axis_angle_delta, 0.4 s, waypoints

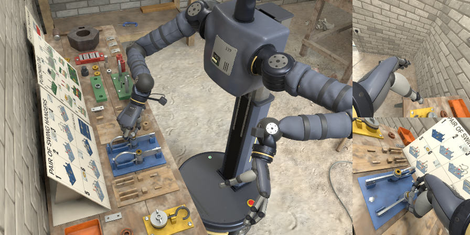R 501 -39 61, 0 0 -100, 92 39 0, 6, tips 17 32 107, 19 61 108, 6 45 63, -10 43 56, -22 42 51. L 447 484 247, 78 -13 -61, -4 -99 15, 96, tips 15 12 123, 21 -106 124, 4 -106 125, -13 -107 122, -28 -104 102. Base. Camera 864 797 1025, -41 -60 -69, -84 54 3

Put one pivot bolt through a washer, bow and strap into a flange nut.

right position: 0.1 0.1 -0.1; rotation: 0.00 0.01 1.00 40.1; gripper: 1.4; thumb: 0.0 -0.6 0.0; index: -0.1 0.7 0.0; middle: 0.0 -0.2 0.6; ring: 0.0 -0.2 0.4; little: 0.0 -0.1 0.4
left position: 0.0 -0.1 0.0
base: 0.0 0.0 0.0
